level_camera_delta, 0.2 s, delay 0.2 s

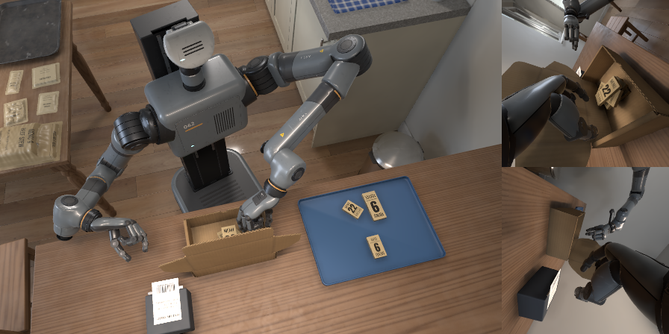R -354 1000 270, 48 34 -81, 87 -15 46, 20, tips 17 22 124, 26 71 125, 6 44 75, -13 40 67. L -14 1011 345, 6 90 -44, 93 11 35, 34, tips 16 -11 123, 27 -80 125, 6 -44 74, -13 -40 66. Base. Camera 1147, -2 88 47, 100 3 0

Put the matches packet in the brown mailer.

R501500500500500500499t500500500i500500500m500500500r500500500 L594487524505493505499t501499500i499500500m500500501r500500501 B500500500
